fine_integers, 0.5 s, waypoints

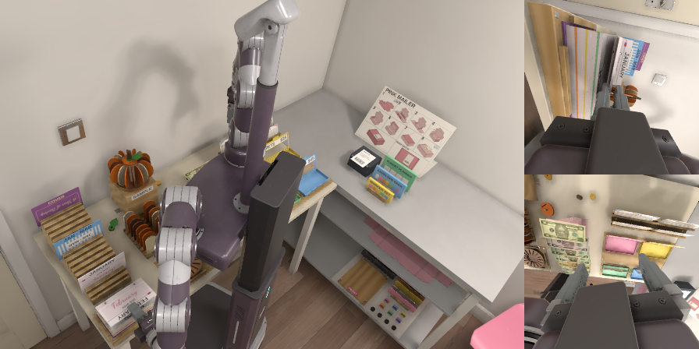R 205 -421 371, 0 0 -100, 1 -100 0, 94. L 132 358 106, 92 -32 -20, 19 -7 98, 12. Base. Camera -369 819 1434, 22 -67 -71, -89 -44 13
20503,-42126,37144,-31372,-129,-39,9400,13213,35784,10623,15198,10804,8774,1178,0,0,0

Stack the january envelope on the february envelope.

20510,-42134,37140,-31373,-130,-40,9400,11245,36379,11194,15218,10806,8768,1176,6,0,0
